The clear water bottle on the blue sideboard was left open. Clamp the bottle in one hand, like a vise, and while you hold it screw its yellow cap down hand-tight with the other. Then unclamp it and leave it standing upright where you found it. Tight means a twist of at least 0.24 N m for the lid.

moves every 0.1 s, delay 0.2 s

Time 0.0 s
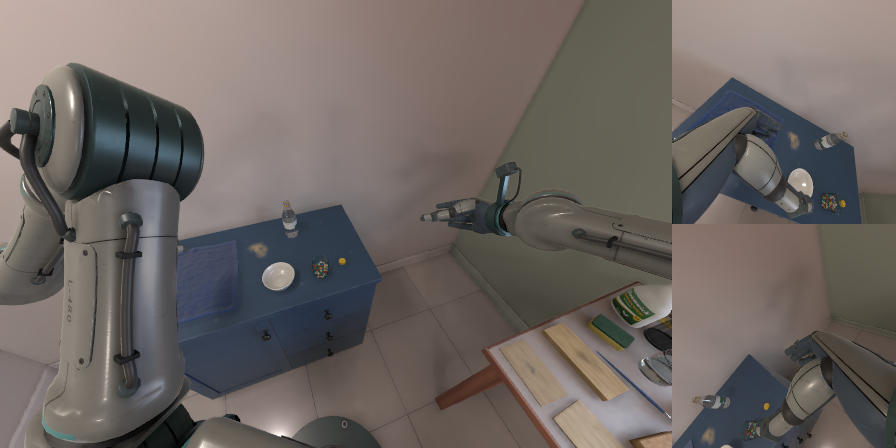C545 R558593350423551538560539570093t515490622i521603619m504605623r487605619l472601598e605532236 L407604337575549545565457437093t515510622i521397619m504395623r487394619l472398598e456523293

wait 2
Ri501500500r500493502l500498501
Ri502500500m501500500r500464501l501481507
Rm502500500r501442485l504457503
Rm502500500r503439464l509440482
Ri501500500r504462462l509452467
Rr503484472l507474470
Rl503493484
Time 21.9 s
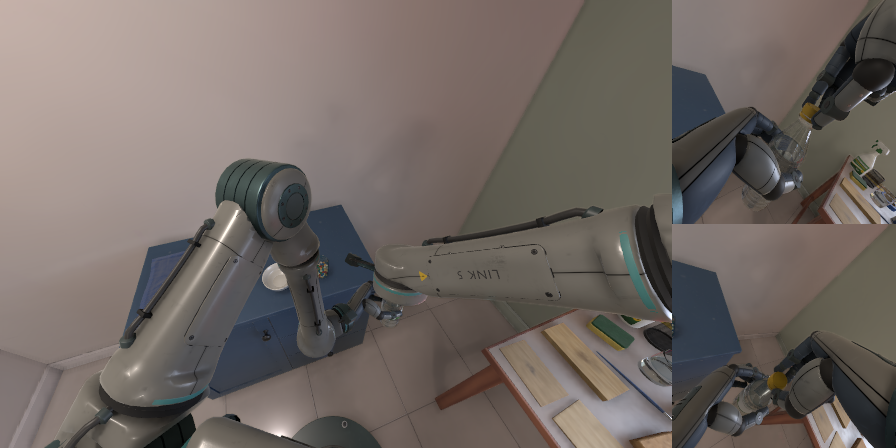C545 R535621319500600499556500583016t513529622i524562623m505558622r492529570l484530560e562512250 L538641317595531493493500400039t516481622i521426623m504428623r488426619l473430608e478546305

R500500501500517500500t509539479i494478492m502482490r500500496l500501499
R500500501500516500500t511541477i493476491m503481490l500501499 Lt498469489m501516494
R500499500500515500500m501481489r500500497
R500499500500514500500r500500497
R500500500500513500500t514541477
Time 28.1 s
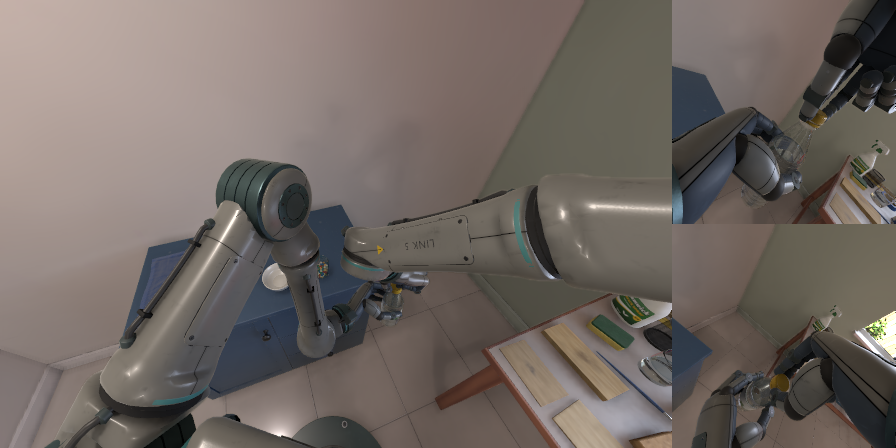C545 R534621319500600500593500537018t515528621i523559622m507563622r492529569l484530559e552515258 L538641317595531493492500400039t515481622i521427623m504428623r488426619l473430608e478546305

R500499500500513500500t506526490i499489497m498485494l500501499
R500499499500511500500t507529488i498488496m498483492r500500497
R500500499500509500500
R500500500500506500500t509528488
Lt504468489r500505499l500501500
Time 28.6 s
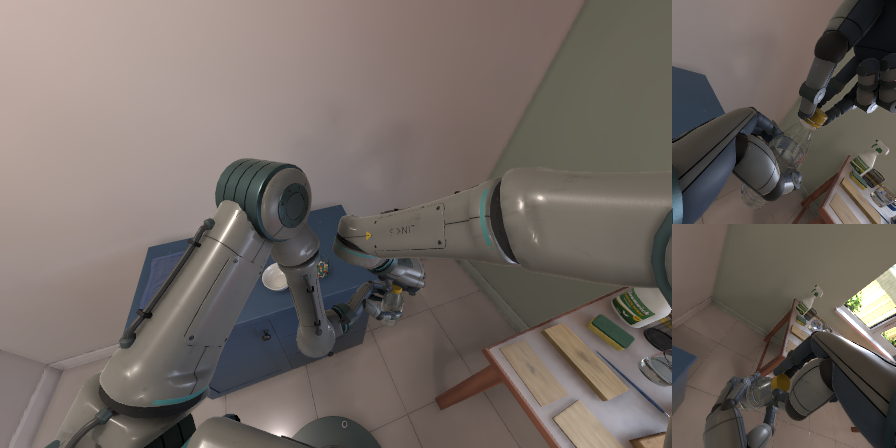C545 R535621319500600500599500512016t511529621i524558622m505563623r492528564l483531556e548518261 L538641317595531493492500400039t514482622i521427623m504428623r488426619l473430608e478546304

hold
hold
hold
R500499499500506500500t511528487
R500500499500512500500
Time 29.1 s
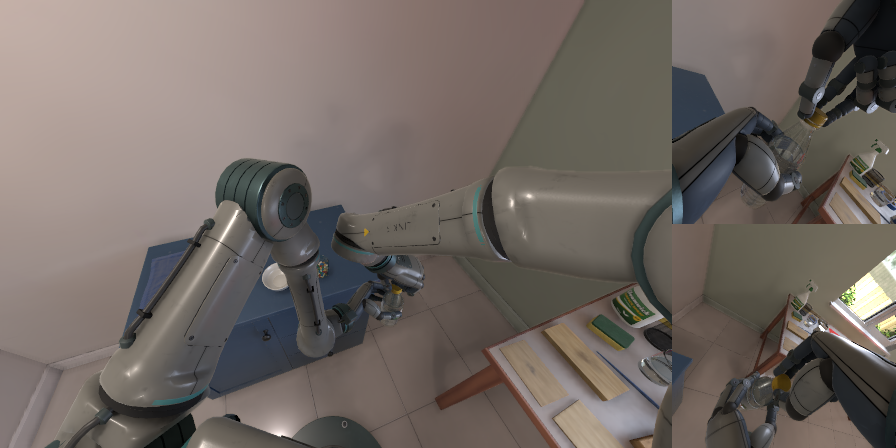C545 R535621319500600500600500509016t511529621i524557622m505563623r492528564l483531556e548518261 L538641317595531493492500400039t514481622i521427623m504428623r488426619l473430608e478546304

R500500499500514500500
R500500499500512500500t512528488i497488496
R500499499500507501500
hold
R500499499500501500500t511531487i498486495m500478491
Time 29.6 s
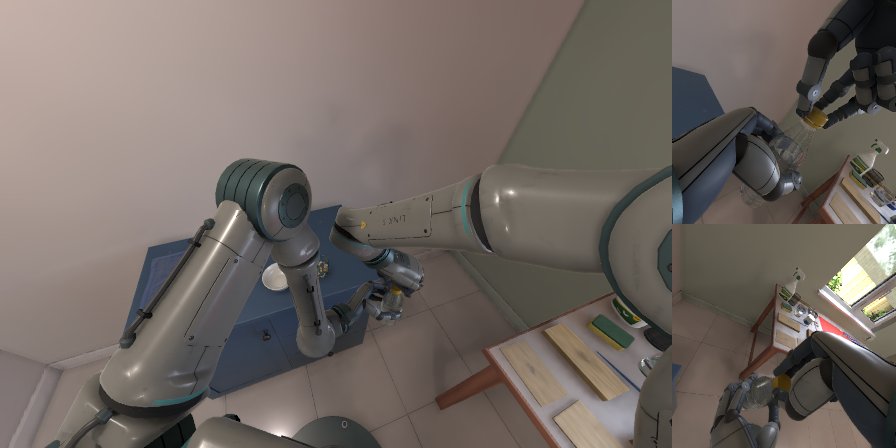C545 R535621319500600500600500492016t512530621i523557622m505564623r492528564l483531556e546520263 L538641317595531493492501400039t514482622i521427623m504428623r488425619l473429608e478546304

Lt506467489l499501500
R500499500500501500500t511535484i497484494m502477490
R500499500500503500500t510539480i496484494
R500500499500504500500t510539479i496483493m504478488
R500500498500505500500m501475487
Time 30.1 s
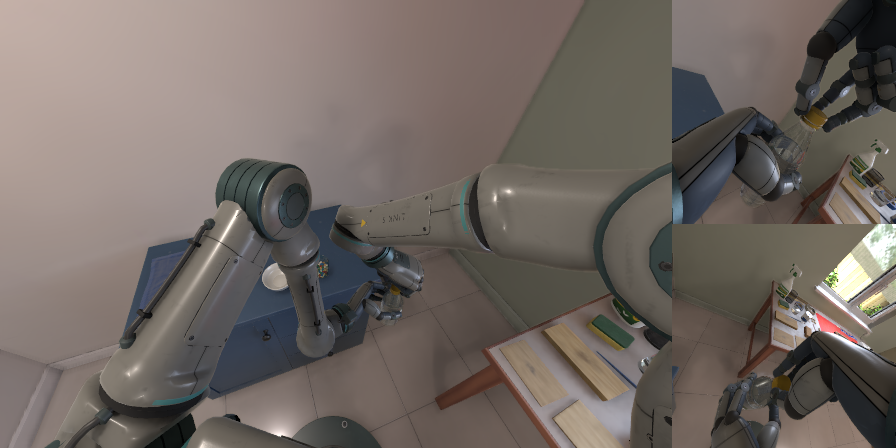C545 R535621319500600500599500489015t514529622i523556621m503562623r492528564l483531556e546520264 L538641317595531492492501400039t514482622i521428623m504428623r488425619l472429608e478546304

R500500498500505501500
R500500498500505501500i501480492m499476487
R500500498500504500500
R500500499500503500500t511541478i499482493
Ri493488495m498475487
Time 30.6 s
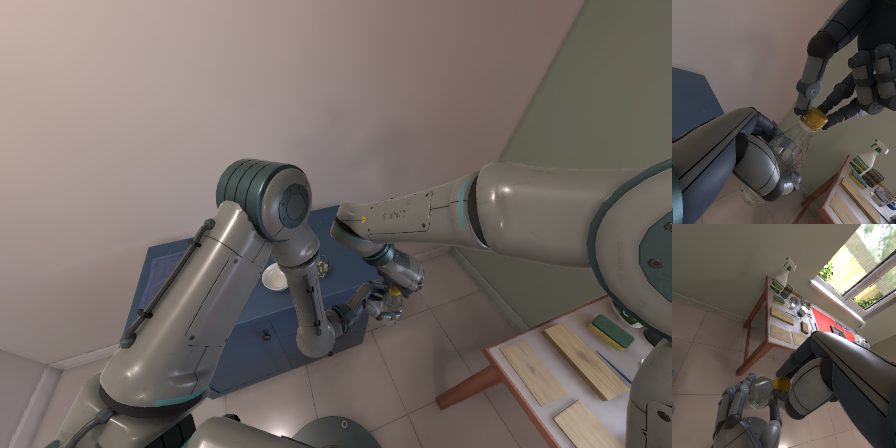C545 R535621318500600500598500482015t514528622i525555621m506562624r492528564l483531556e546520264 L538641317595531493492501400039t514482622i521428623m504428623r488425619l472429608e478546304

hold
hold
R500500499500505500500i497484494m499474486 Lt507467489i499505499l501501500
R499500498500509500500e495502502
R499500499500510500500
